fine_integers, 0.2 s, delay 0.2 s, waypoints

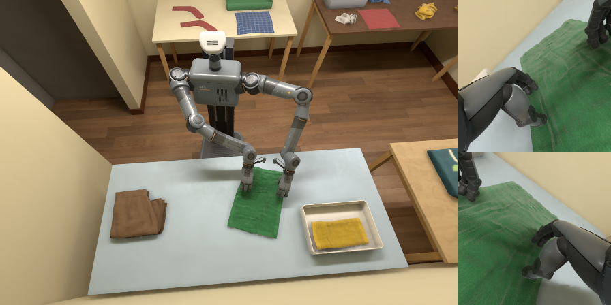R 559 244 33, 3 4 -100, 99 -11 2, 59, tips 17 9 124, 27 84 125, 6 85 125, -16 85 121. L 575 435 35, 2 -4 -100, -99 10 -2, 58, tips 17 -9 124, 27 -84 125, 6 -84 124, -16 -84 121. Base. Camera 1033 169 1329, -47 -4 -88, -9 100 0
55867,24411,3319,-23319,-20899,-669,5875,1692,908,12374,2692,8382,12486,560,8484,12494,-1595,8451,12103,57508,43524,3460,20970,-23192,677,5816,1662,-927,12369,2695,-8415,12497,560,-8370,12438,-1593,-8427,12121,0,0,0

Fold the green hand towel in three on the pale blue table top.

56315,24348,2096,-23246,-20988,-682,5866,1702,898,12378,2698,8341,12486,560,8523,12494,-1603,8432,12102,57911,42940,2213,20994,-23196,666,5844,1682,-957,12366,2664,-8287,12496,560,-8327,12442,-1578,-8417,12122,9,0,-3
